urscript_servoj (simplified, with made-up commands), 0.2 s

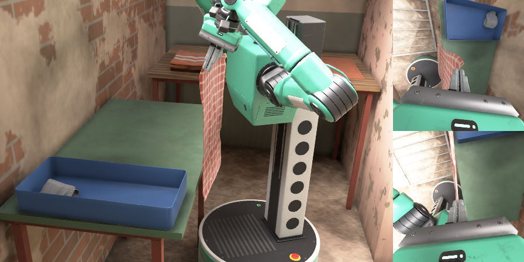R joints 147 -15 -91 75 -37 91 24, 314 240 390, 6 -2 -100, 91 -42 7, 2. L joints 152 76 -101 117 -60 106 104, 391 381 391, 33 -15 -93, 76 -54 35, 2. Torso joints 523. Base. Camera 747 1560 731, -24 -88 -41, -97 26 2
right: servoj([2.5574, -0.2560, -1.5822, 1.3040, -0.6479, 1.5911, 0.4167])
right: rq_move(251)
left: servoj([2.6490, 1.3240, -1.7577, 2.0362, -1.0457, 1.8524, 1.8066])
left: rq_move(251)
set_torso([0.523])
set_base([0.000, 0.000, 0.0000])

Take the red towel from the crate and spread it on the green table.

right: servoj([2.5143, -0.2410, -1.6326, 1.3894, -0.6894, 1.5132, 0.4234])
right: rq_move(255)
left: servoj([2.5866, 1.3243, -1.8063, 2.0806, -1.0869, 1.8113, 1.8100])
left: rq_move(255)
set_base([0.000, 0.000, 0.0004])
